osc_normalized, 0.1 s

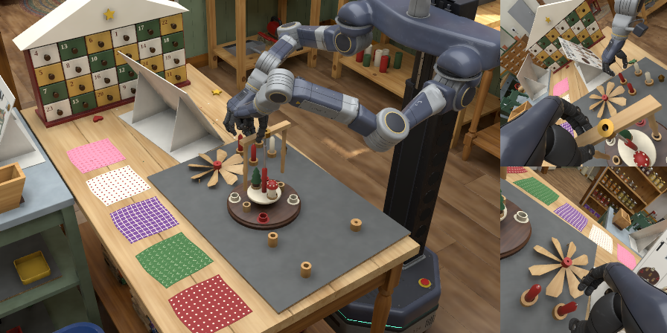R 469 -302 112, 0 1 -100, 100 -7 0, 44, tips 14 17 125, 24 76 126, 6 76 125, -10 40 66, -22 39 59. L 603 -23 287, -2 0 -100, -14 99 0, 16, tips 13 -29 124, 24 -60 125, 6 -61 125, -10 -43 56, -22 -42 51. Base. Camera 1349 1079 1166, -44 -67 -60, -83 55 0

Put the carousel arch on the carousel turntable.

[0.000, 0.000, 0.000, 0.000, 0.000, 0.000, 0.09, 0.000, 0.000, 0.000, 0.000, 0.000, 0.000, 0.000, 0.000, 0.000, 0.000, 0.000, 0.000, 0.000, 0.000, 0.000, 0.001, 0.002, -0.065, 0.000, 0.000, 0.000, 0.97, 0.000, 0.000, 0.000, 0.000, 0.000, 0.000, 0.000, 0.000, 0.000, 0.000, 0.000, 0.000, 0.000, 0.000, 0.000, 0.000, 0.000, 0.000]
